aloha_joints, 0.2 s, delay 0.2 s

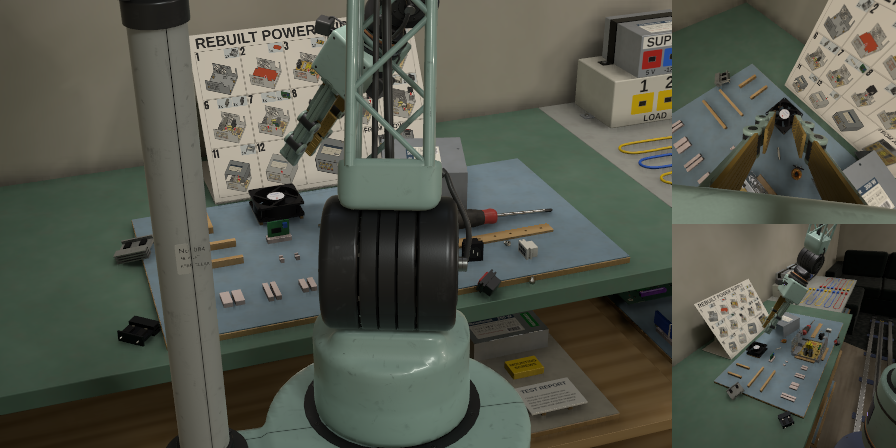R joints 14 23 136 85 31 -140, 647 20 154, 38 43 -82, 73 -68 -2, 36. Torso joints 66. Base. Camera -907 183 816, 88 -12 -46, -15 -99 -3
[0.251, 0.403, 2.377, 1.482, 0.538, -2.450, 0.20, 0.066, 0.000, 0.000, 0.000]

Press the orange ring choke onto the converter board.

[0.248, 0.401, 2.378, 1.486, 0.533, -2.450, 0.20, 0.067, -0.009, 0.066, -0.096]
